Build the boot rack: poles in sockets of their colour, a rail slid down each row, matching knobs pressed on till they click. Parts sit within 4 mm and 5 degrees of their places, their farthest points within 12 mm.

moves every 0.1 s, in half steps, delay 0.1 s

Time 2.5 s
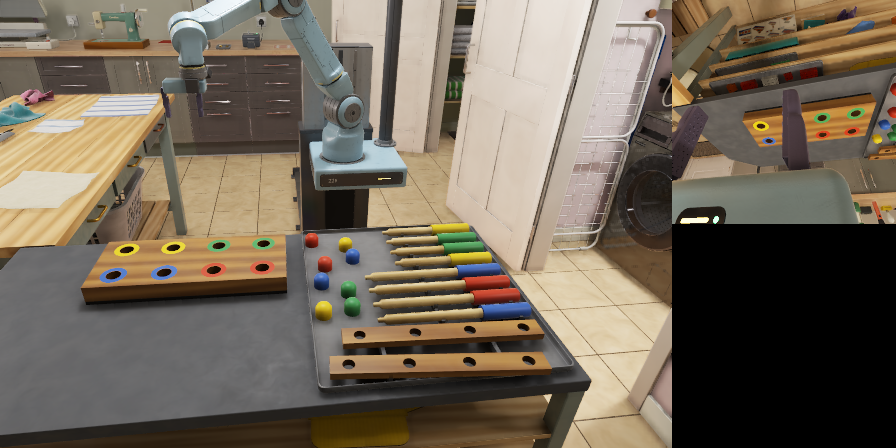C530 R408587555499600501599501512072e463518612

hold
B505500500
B516500500
B531500500
B544500500
B552500500
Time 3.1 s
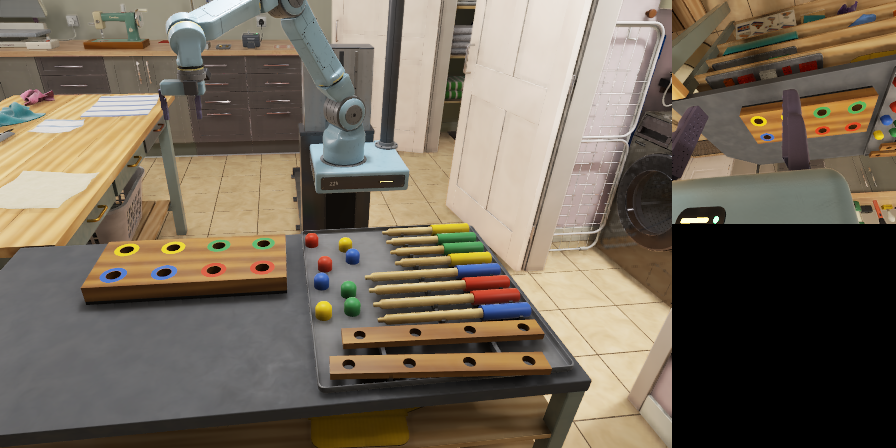C530 R409587543499600500599501512072e464518600

B555500501
B551500501
B542500500
hold
hold
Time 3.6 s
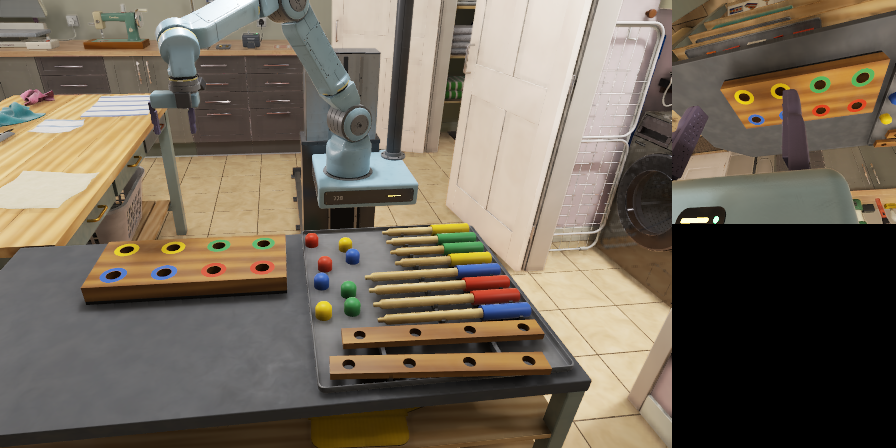C530 R412588519499600501599501512072e467518577

hold
hold
hold
hold
hold
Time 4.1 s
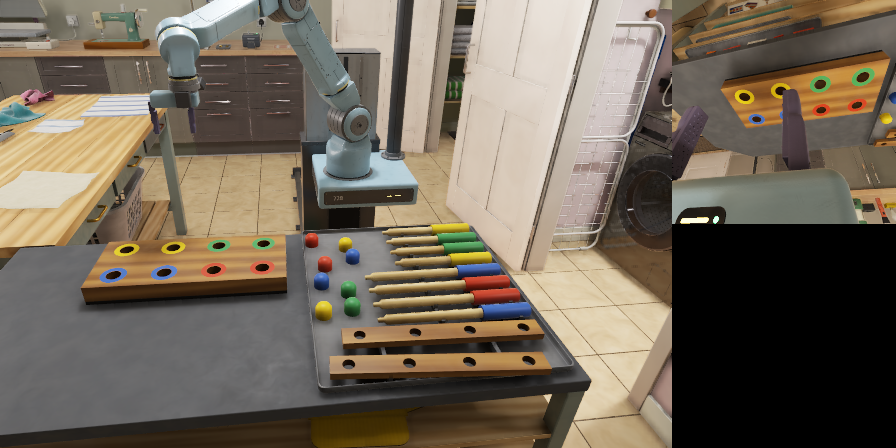C530 R412587521499600501599501512072e467518578

hold
hold
R521506494500494500460
R544512485498488498460
R569518476498480496460
R588524470496474496466
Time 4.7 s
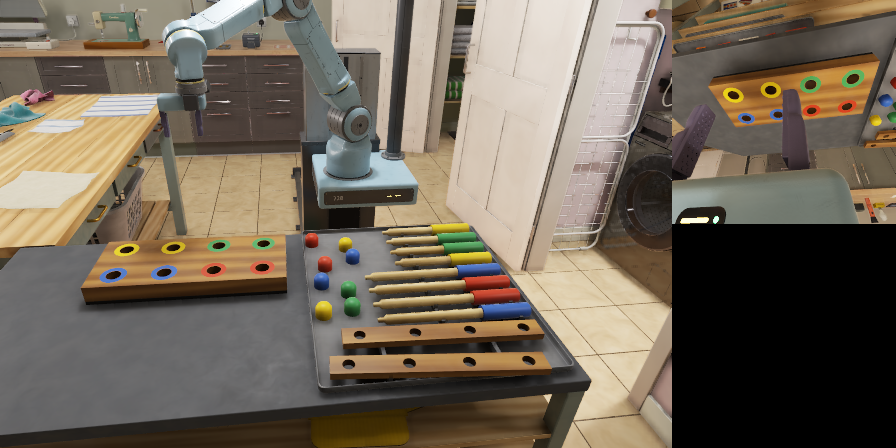C530 R421590518501600500598499521052e470516578

R596526467496472496500
R598526467496472496500
R598528467496472496500
R598528467496472496500
R596528469496472496500
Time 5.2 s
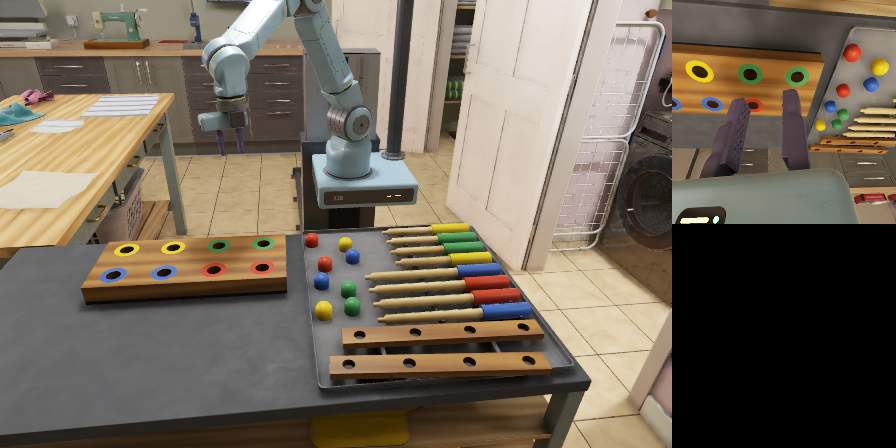C530 R447597509505600497589497546031e478514576

R600528467496472496500
R600526467496472496500
R598526467496472496500
R596528467496472496500
R598528467496472496500e503510470
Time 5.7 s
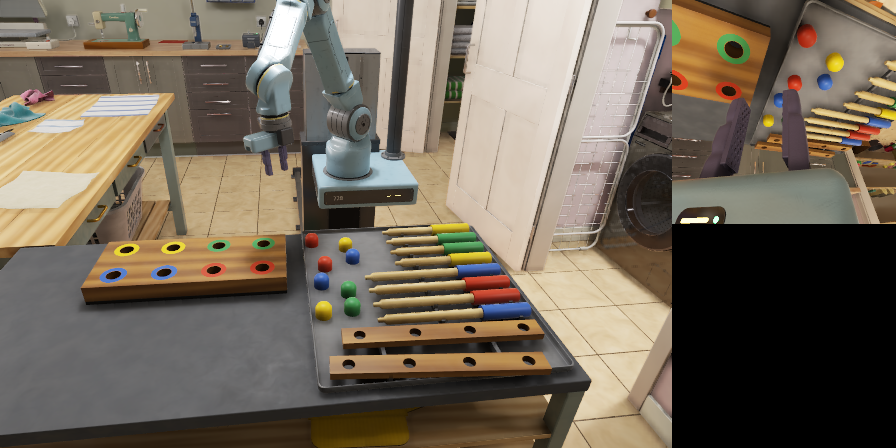C530 R474605499510599496573495568031e483514571

R598528467496472496500
R594526469496472496500
R598528467496472496500
R598528467496472496500
R598528469496472496500
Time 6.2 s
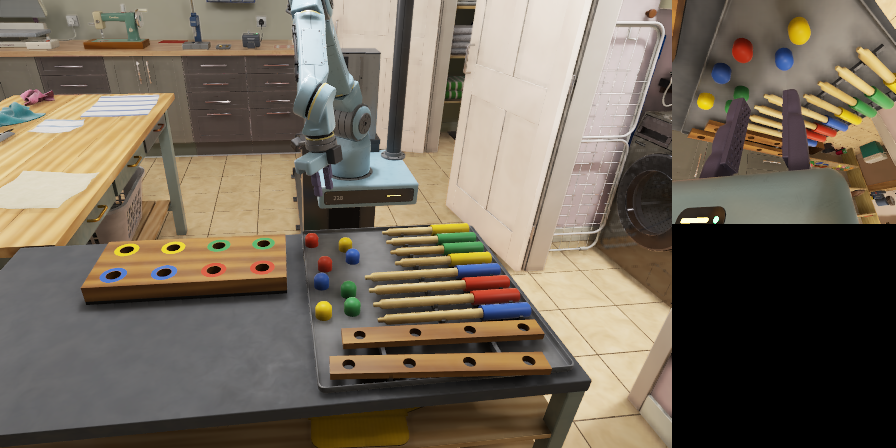C530 R501613490515599497551495586031e485519560

R596526469496472496500
R598526469496472496500
R598528467496472496500
R600528467496472496500
R598528467496472496500
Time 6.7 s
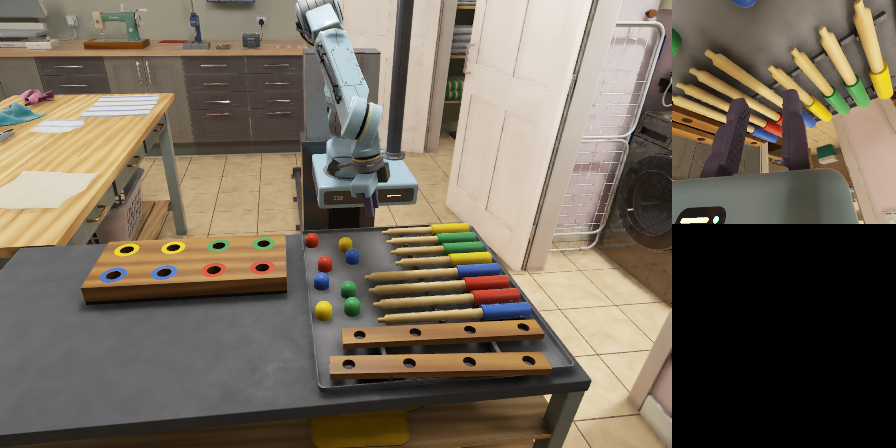C530 R528620481519598499527496596031e492527545

R598528469496472496500
R596528469496472496500
R598528469496472496500
R598530469496472496500
R594536471496474496500
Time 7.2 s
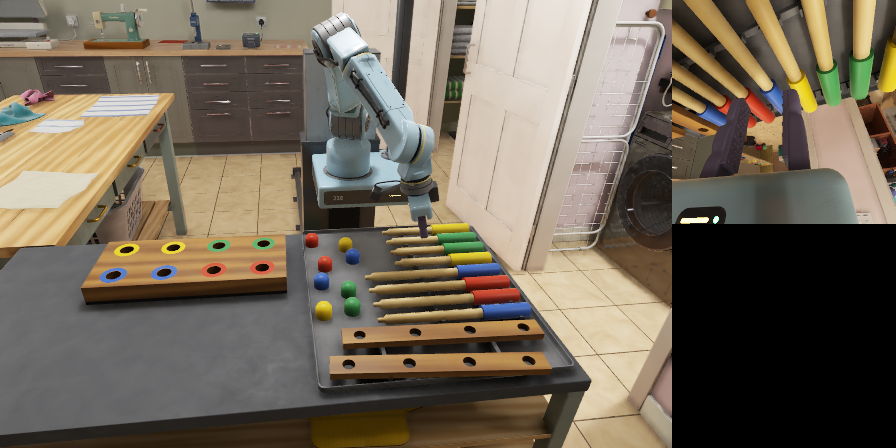C530 R555628472523597502500498600031e503539530

R584542473496476496500
R552546482498484498500
R523546491498494498500
R504528496
R500510500
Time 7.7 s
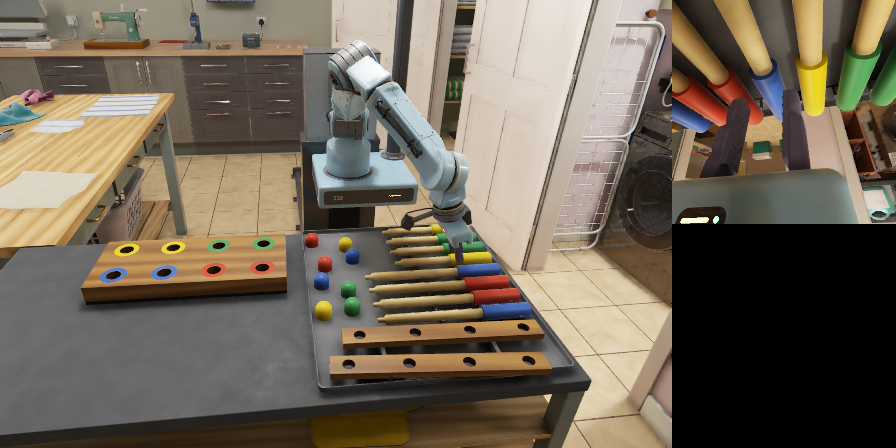C530 R567639468525597503487500599031e511550522

hold
hold
R495518495
R493536491
R493544489
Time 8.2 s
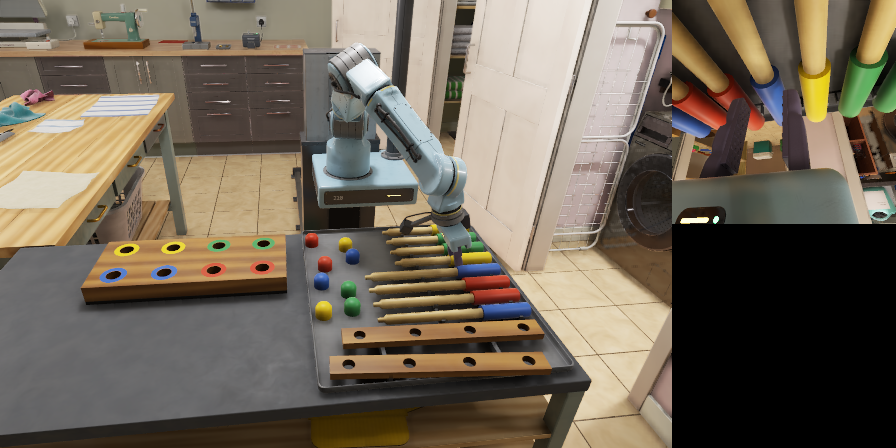C530 R566643467525597503487500599031e510552520

R497538492
R499534494
R499530494
R500518498
R500506500
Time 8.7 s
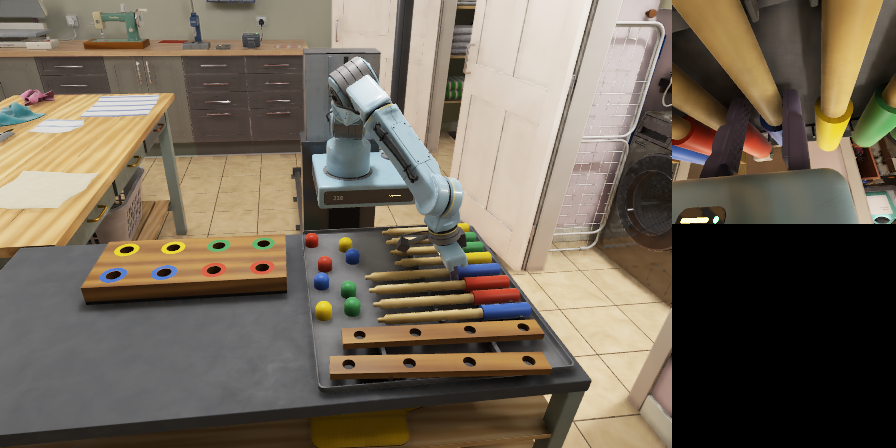C530 R566651465525597503487500599031e511558517

hold
R500500500500500500469
hold
hold
hold
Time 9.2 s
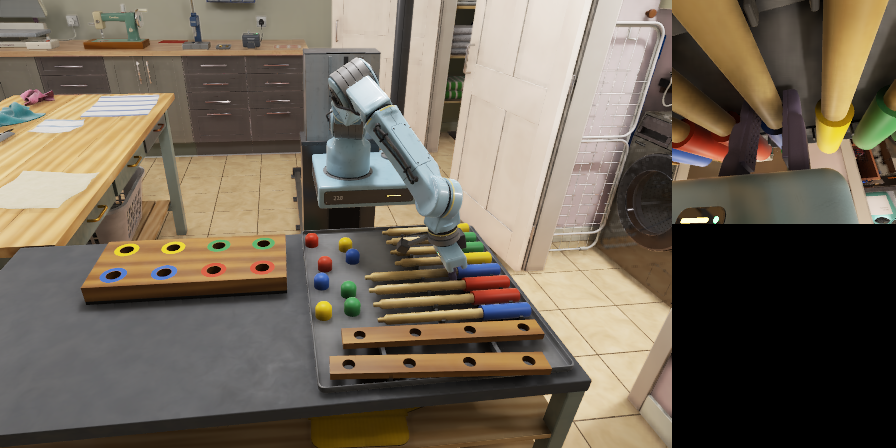C530 R566651465525597503487500599019e511558517

hold
hold
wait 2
R500470500
R492440499500500502500
R464424498497500510500
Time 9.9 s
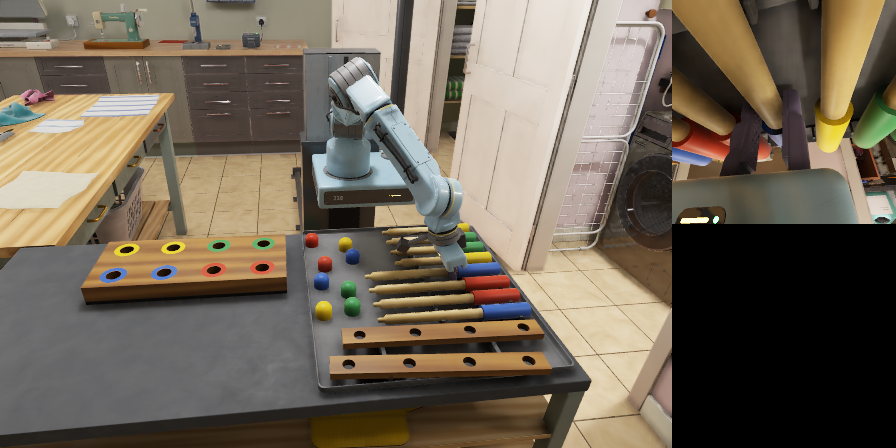C530 R566647465525597503488500599019e510554519

R434428494498500516500e482452530
R408444491497500522500e478458530
R392462491497500528500e481464526
R388472493499500528500e485470522
R386472491499500528500e487472523
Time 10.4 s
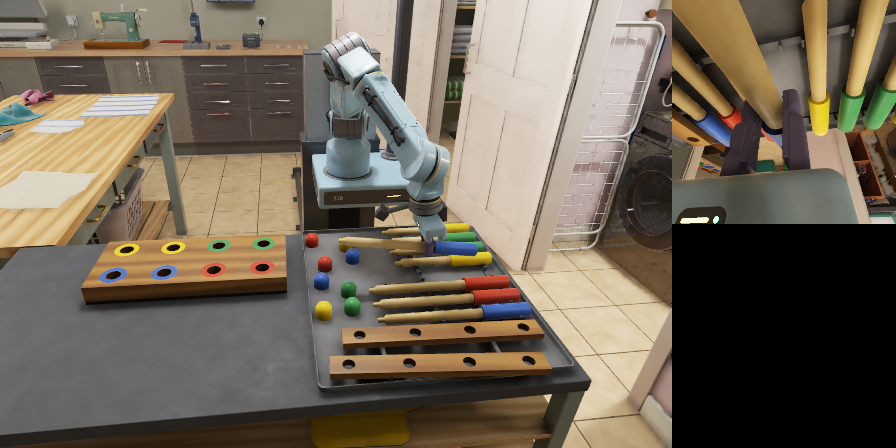C530 R544632464506600500488500599019e505543527

R387474489497500528500e488476521
R387472489497500530500e488478519
R386472491497500530500
R384472491497500530500
R384472491497500530500
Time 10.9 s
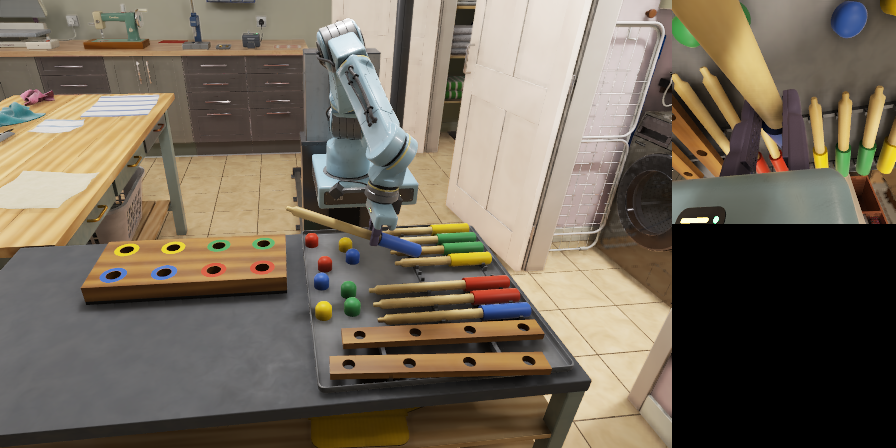C530 R513624462480598498488500599019e502537532

R389472489497500528500
R388472491497500528500
R388474491497500528500
R386476491497500530500
R386478491497500530500
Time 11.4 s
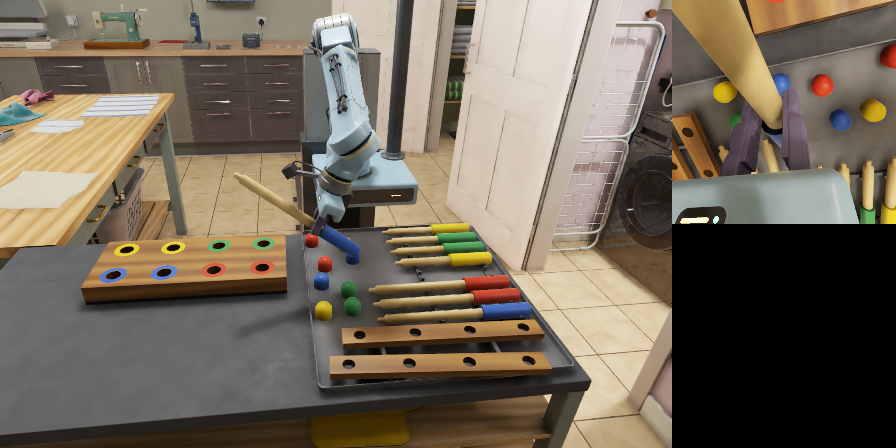C530 R482617459455589496489499599019e499535534

R387480489497500528500
R385482489495500528500
R386484491495498530500e477514493
R384484493497500530500e473518491
R386484491497500528500
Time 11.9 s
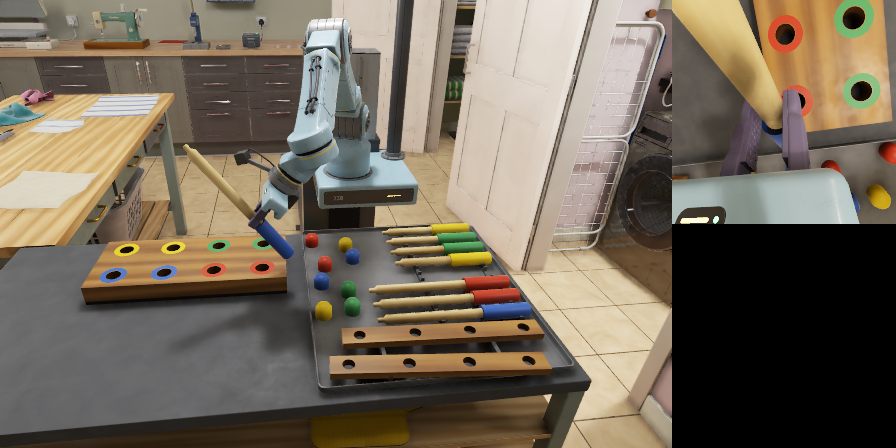C530 R451612457433574493489499599019e494539532

R384486491497500528500
R389486489497498528500
R384488491497500530500
R386488491497500530500
R386486491497498530500
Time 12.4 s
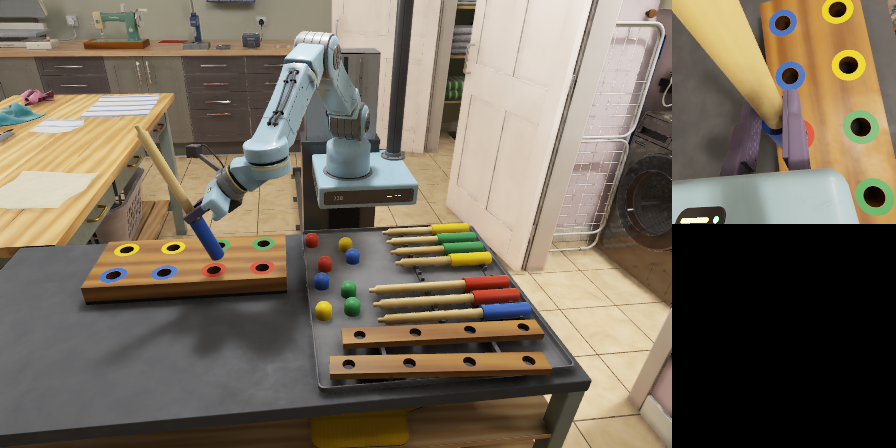C530 R419608455416553492490499599019e487547527

R387486489497498530500
R387488489495500528500e454556481
R391498489495500526500e448564482
R398512492497498522500
R424530493498498514500
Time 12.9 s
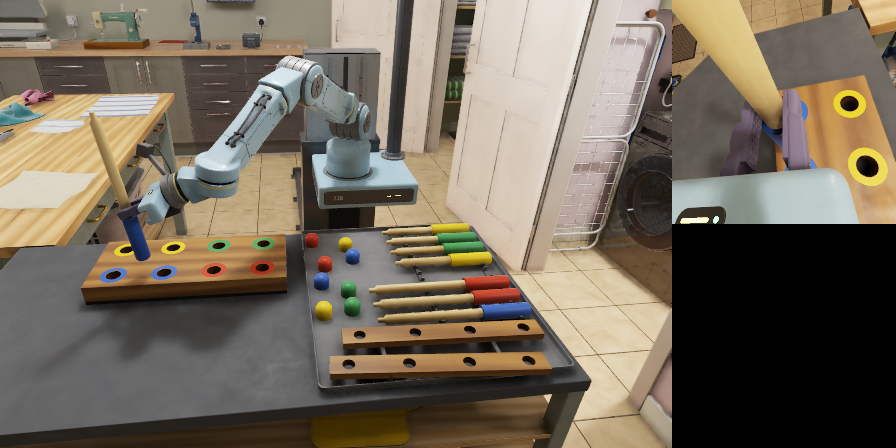C530 R389605453405530491490499599019e475563522

R452538494499500508500
R480526498
R494510499
hold
hold
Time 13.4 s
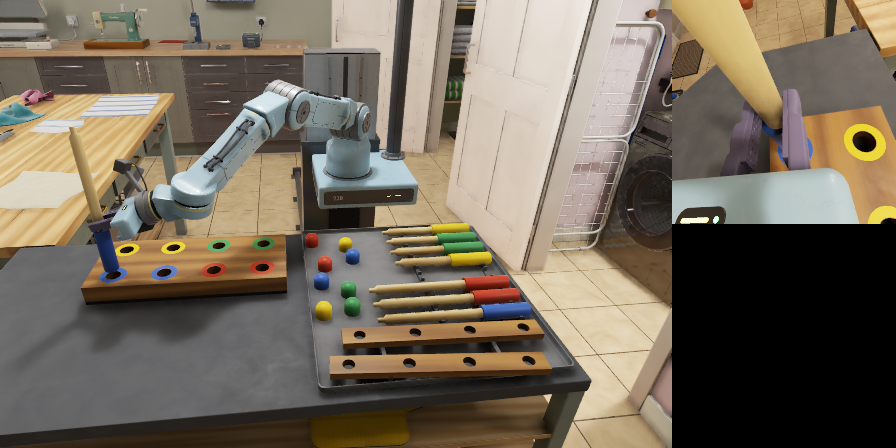C530 R379611452404525490490498599019e471570521

R500512498
R500522498498500498500
R500524498
R500518500
R500516500
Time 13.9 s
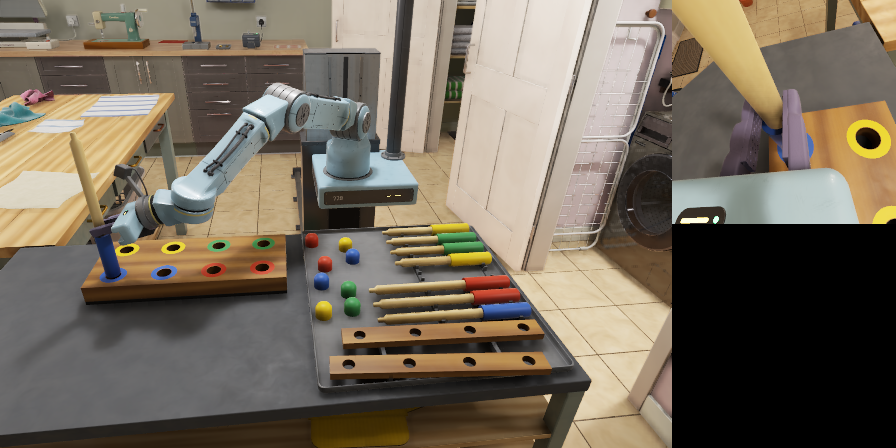C530 R379615452404526490490499599019e471573520

R500520500
R502530498
R502540498
R500546498
R500548498
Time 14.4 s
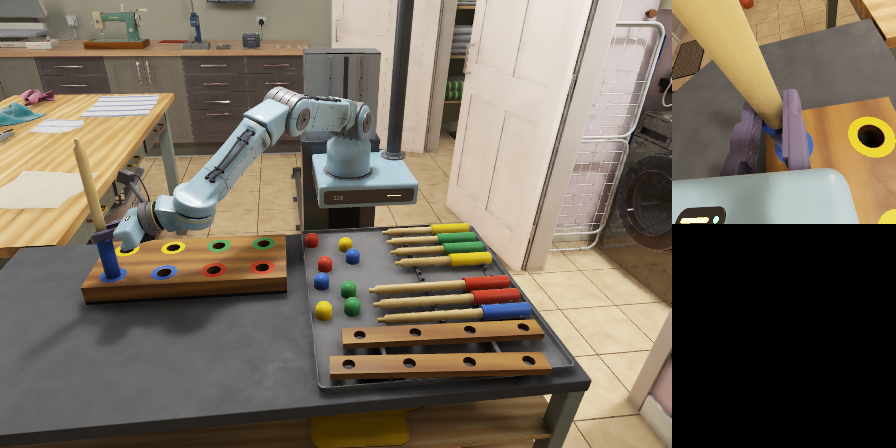C530 R379619452404525490490500599019e471576519

R500536498
R500526498
hold
hold
R500532498
R500544498
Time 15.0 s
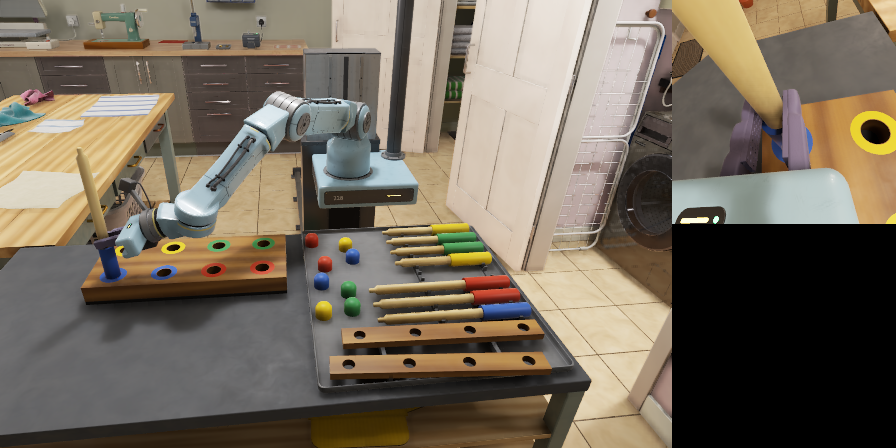C530 R379622452404525490490500599019e471577518

R500548498
R500542498
R500542498
hold
hold
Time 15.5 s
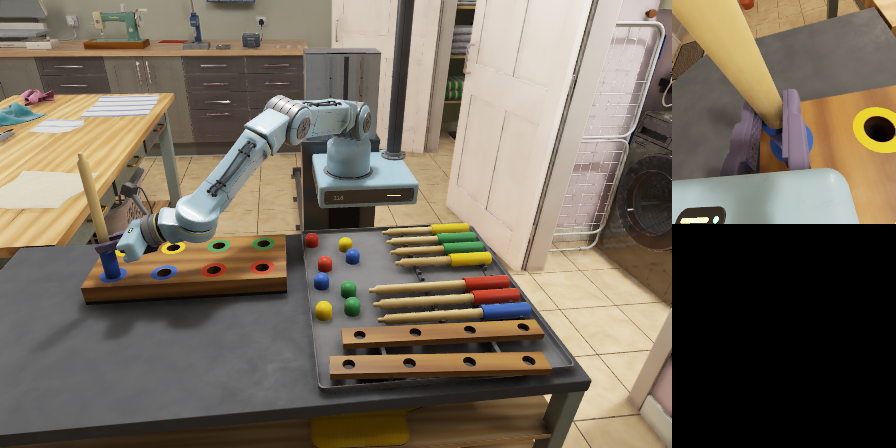C530 R379624452403524490490501599019e471579518

R502522498
R502504500505498495512
R502500500
hold
hold
hold
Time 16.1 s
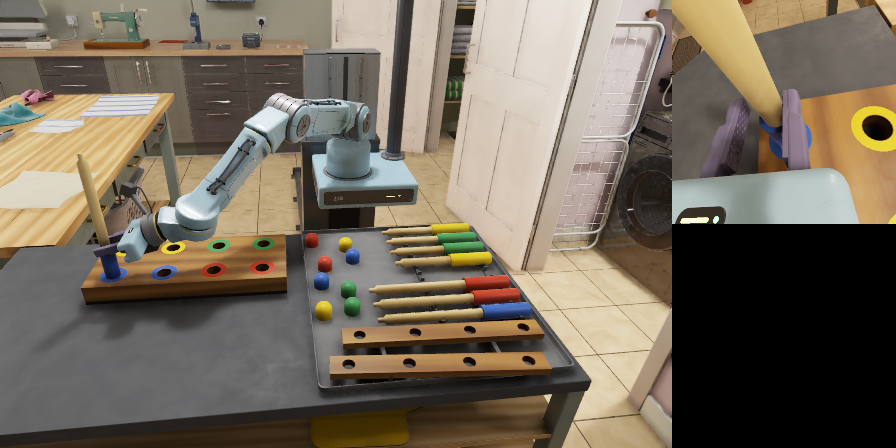C530 R380624452404526490489499599031e471577518

R500498502
R504496504
R525494507
R553492512500500498500e530452503
R580494519501500492500
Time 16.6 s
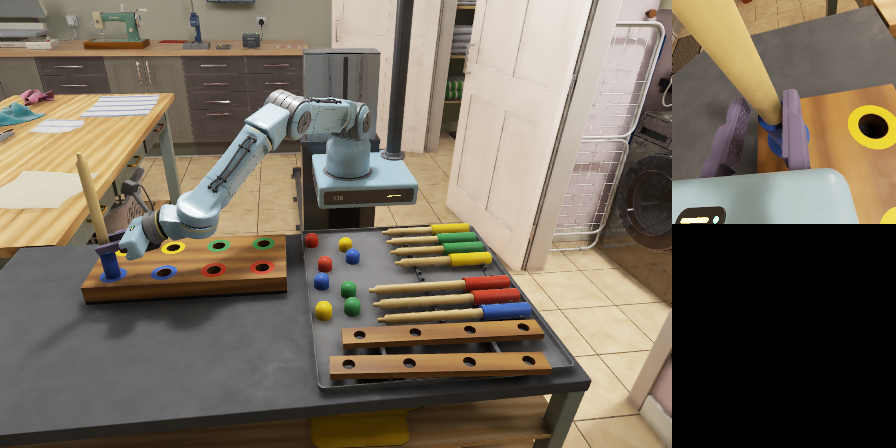C530 R383623453404526490489499599031e475571519

R595498529502500484500
R603504534503502478500
R604508536503502474500
R604510538503500472500
R604508538503500470500
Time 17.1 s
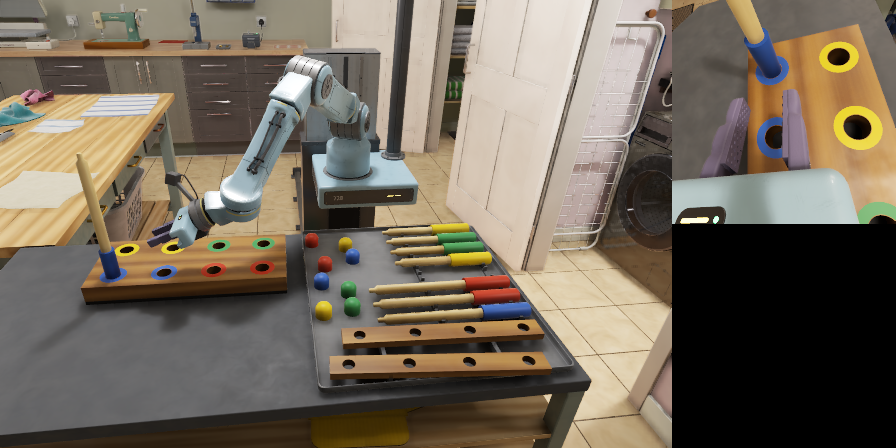C530 R410623461410543490488499599031e487551525

R602508538503502470500e518440538
R606508539503502470500
R606508539503502470500
R608508537505500470500
R606508539505500470500
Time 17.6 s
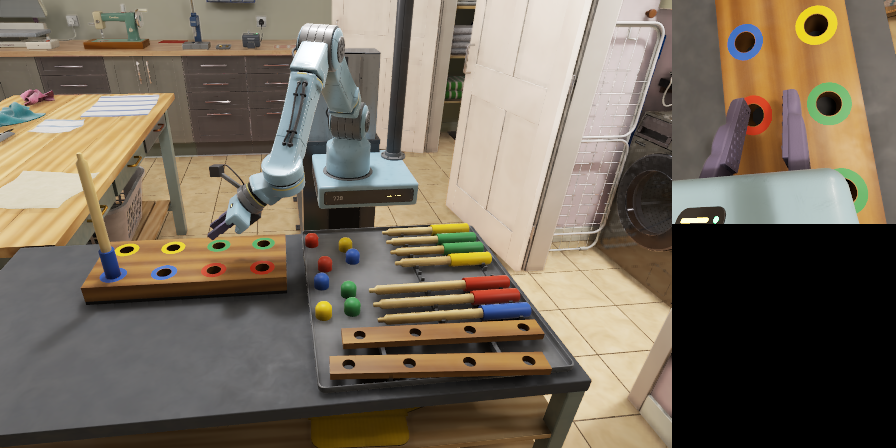C530 R438625471425565491488500599031e493536535

R606508539503500470500
R606508537503500470500
R604508536503502470500
R606508539503502470500e503474529
R606506539505500470500e501478526
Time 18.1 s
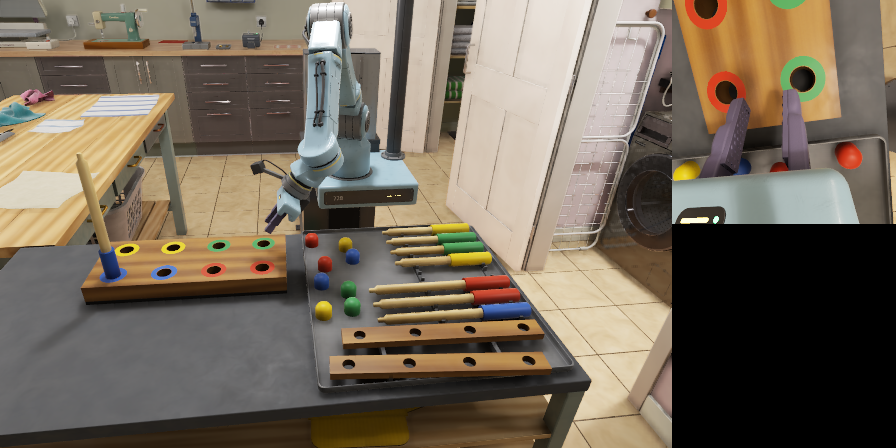C530 R467627481444583493488500599031e497527543

R606506537505500470500e503480525
R610506537503500470500
R606506537503500470500
R608504537503500470500
R608504537503502470500
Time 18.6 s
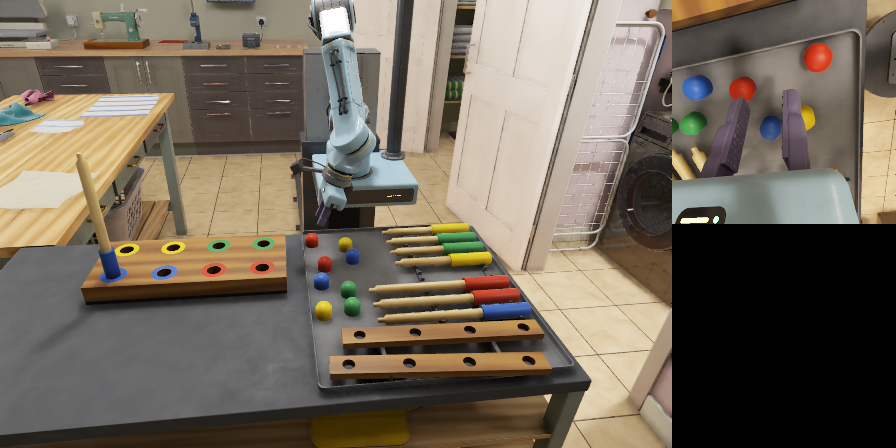C530 R496628491468595496487500599031e499522549

R610504539503502470500
R608504537503500470500
R608504537503500470500
R608504537505500470500
R608502537505500470500
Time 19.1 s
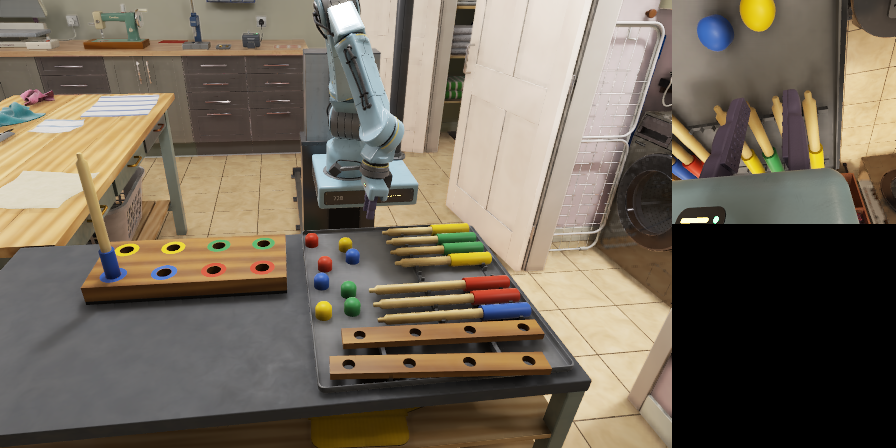C530 R525629502493600499487500599031e501520551

R607504535503500470500
R607504535503500470500
R608510537503500470500
R601520534503500472500
R568534522502500480500
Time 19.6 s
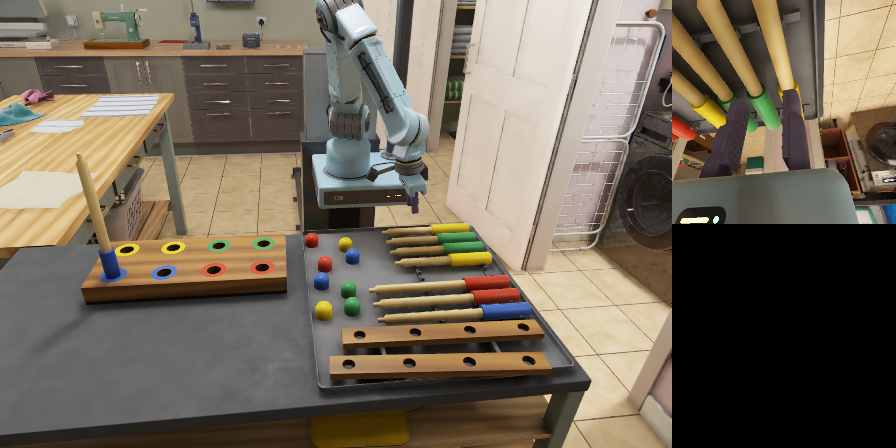C530 R554631512519598502486501599031e503523547

R533540510
R512528501500502496500
hold
hold
hold
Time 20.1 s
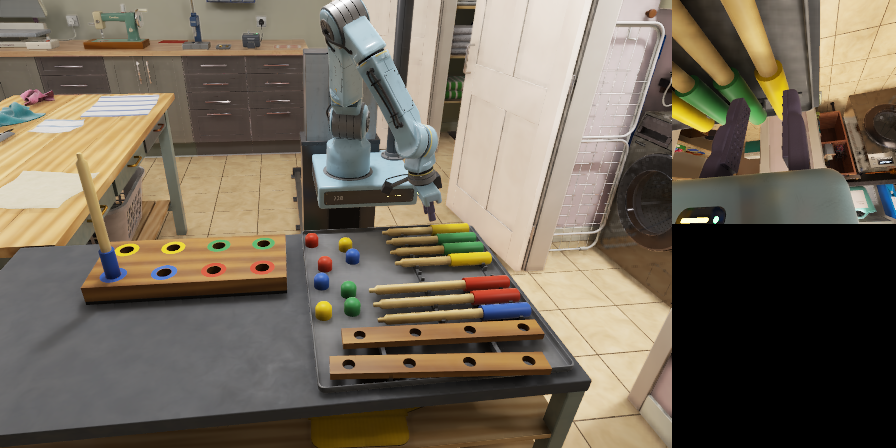C530 R561638514526597503487501599031e505527543

R498520498
R498542498
R498548496
R498544496500500502500
R499538494
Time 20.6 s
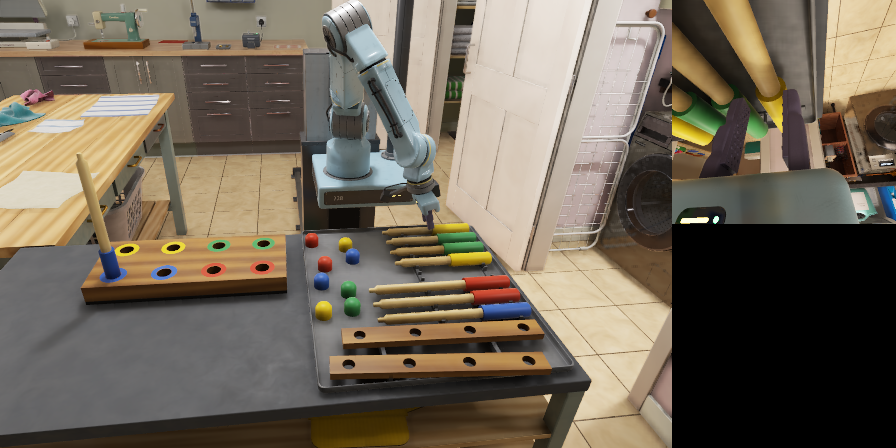C530 R561646513526597503487501599031e508532537

R501530494
R500518496
hold
hold
R500498500500500500469
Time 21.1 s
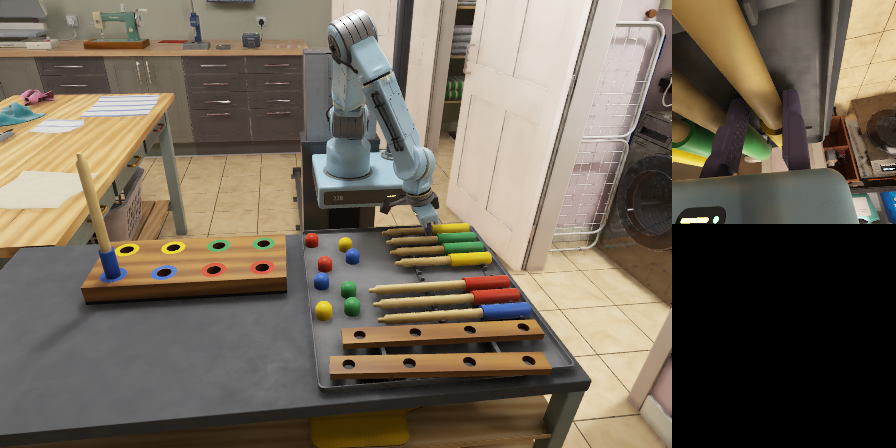C530 R561651512525597503487501599031e510534534

hold
R500500500
hold
hold
hold
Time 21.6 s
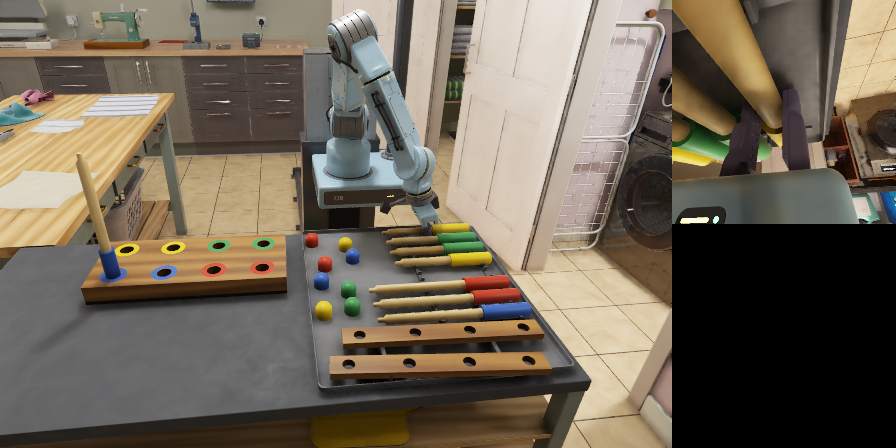C530 R561651512525597503487501599019e510534534

hold
hold
R498474502
R494446499
R470428495499500506500
R445430488498500514500
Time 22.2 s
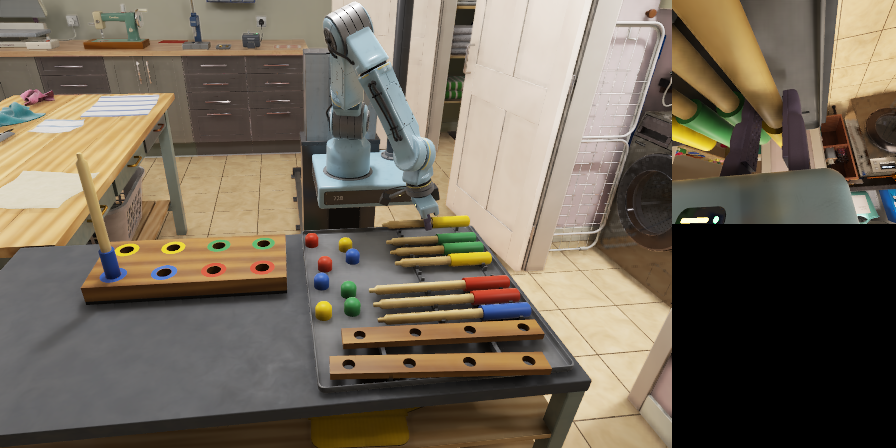C530 R558641512523597502487501599018e505528541

R419444483498500520500e470462549
R402462480497500524500
R396474478499500526500
R394474478497500528500
R396476478497500528500
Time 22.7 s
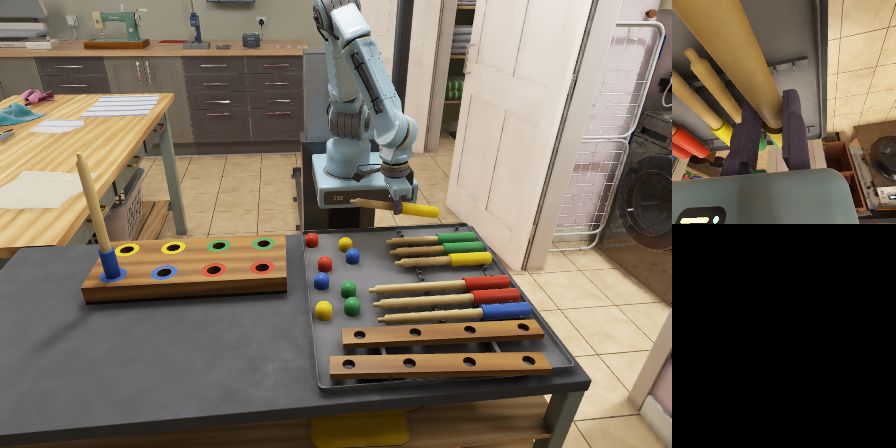C530 R532630507501600500487500599018e500520552

R396476478497500528500
R396474478497500528500
R396474478497500526500
R396474478497500526500
R392474477497500528500
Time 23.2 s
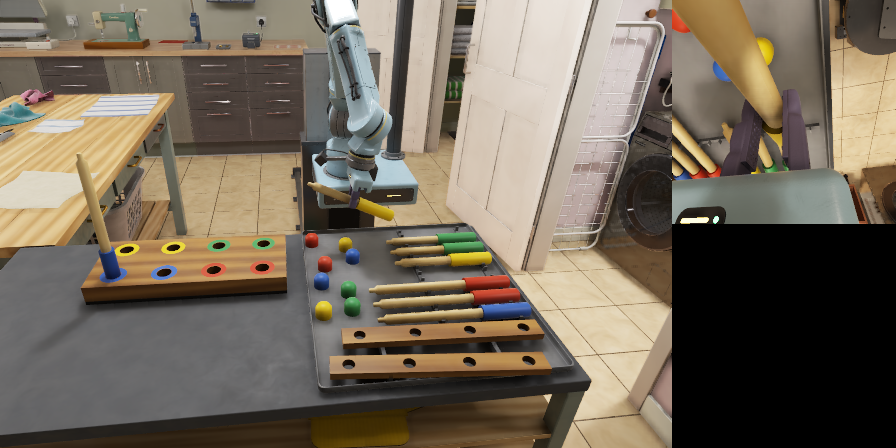C530 R503623501476597498487499599018e499517557

R396476478497500528500
R396476476497500528500
R394476478497500528500
R394478478495500528500
R392480477495500528500
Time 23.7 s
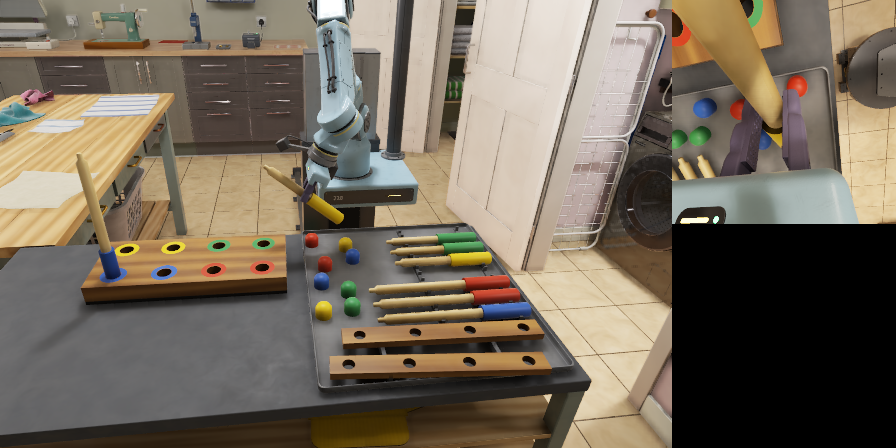C530 R474617495453588495488499599018e497517558

R394482478497500528500e482512486
R392484477497500528500
R392484475497500528500
R396486476497500528500
R394488476497500528500
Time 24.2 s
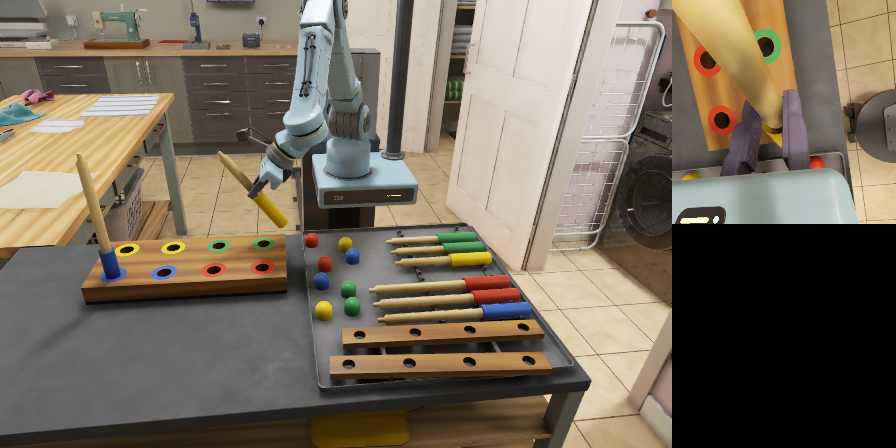C530 R445612489432573494489499599018e492521552

R392488475497500528500
R394488476497498528500
R396488478497498528500e471532470
R396488478495500526500
R392488477495500528500
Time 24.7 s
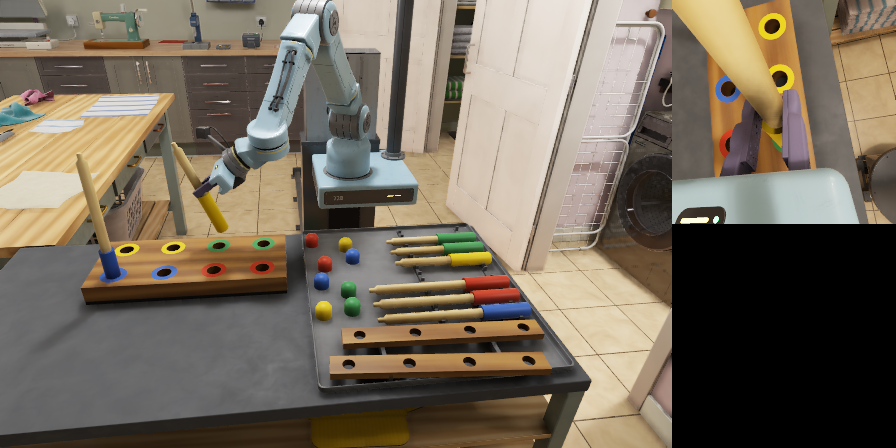C530 R416608484416554492490499600018e485529544

R396490476497498528500
R396490476497498528500
R396490476497498526500
R400502476497500524500e456560467
R408516479498500520500
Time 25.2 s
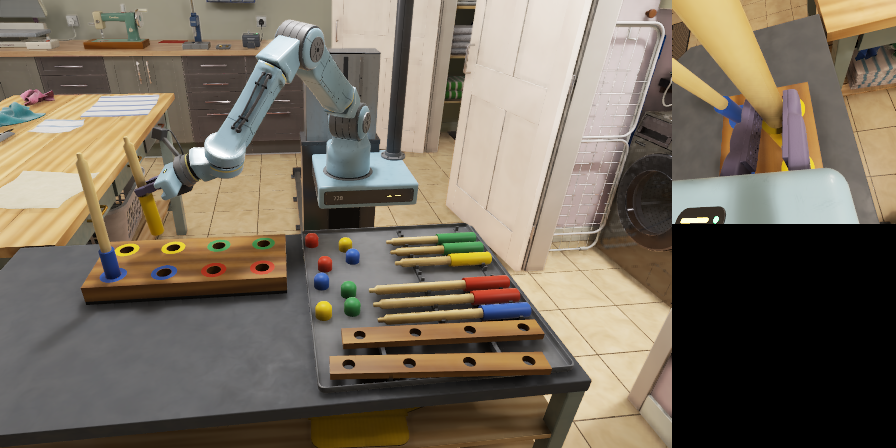C530 R388606478406532491490499600018e476543535

R429530488498498514500
R460536493
R484526496
hold
hold
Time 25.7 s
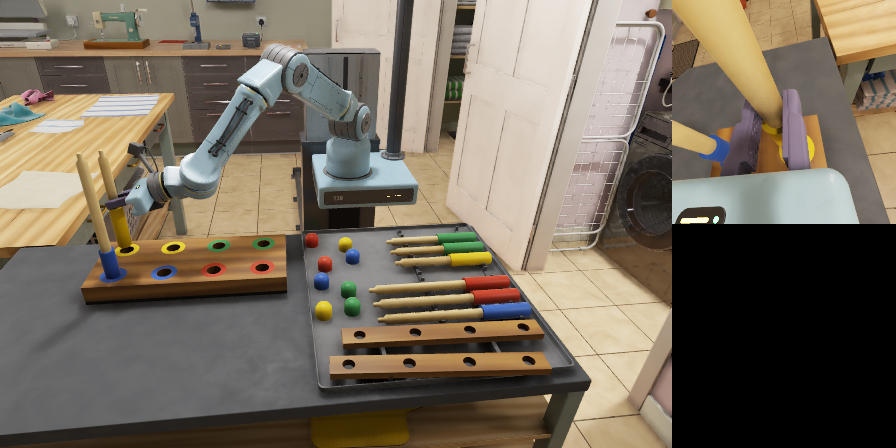C530 R377612476404526490490499599018e470552531

hold
R500512500
R500522502500502500500
R500522502
R500518500
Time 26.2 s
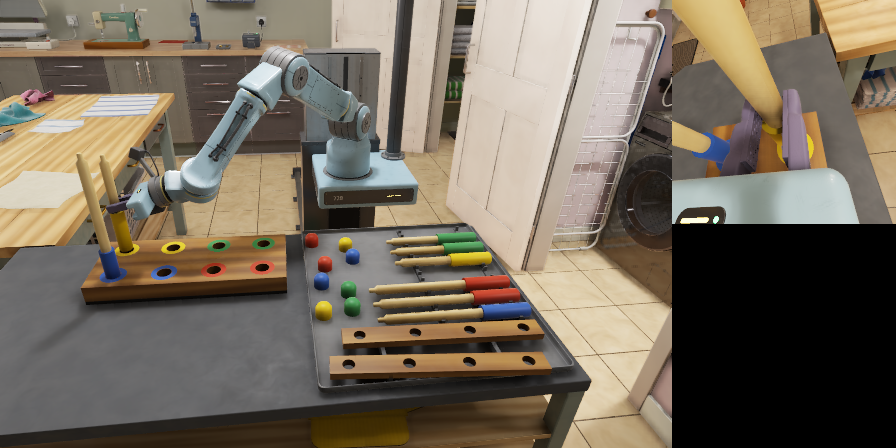C530 R377615476404526491490499600018e470554530

R502522500
R500530500
R500544498
R500552498500500498500
R500560498
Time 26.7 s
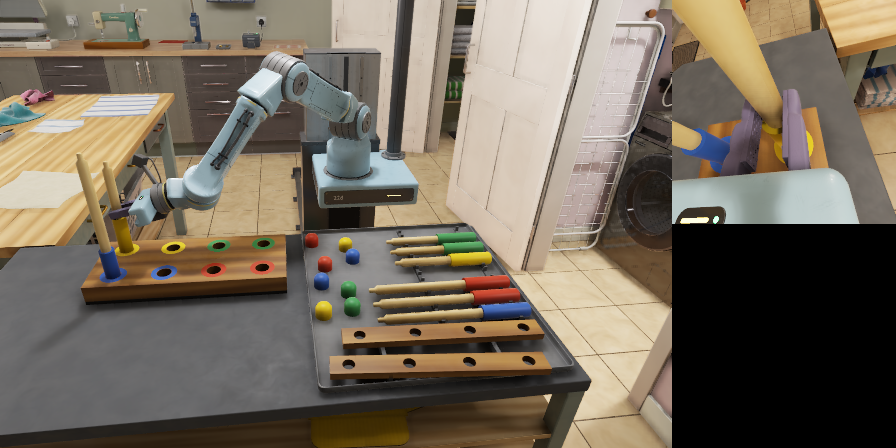C530 R377620477403524491491500600018e469557528

R500558498
R498554498e487530490
R498552498e487528492
R500554498e489524495
hold
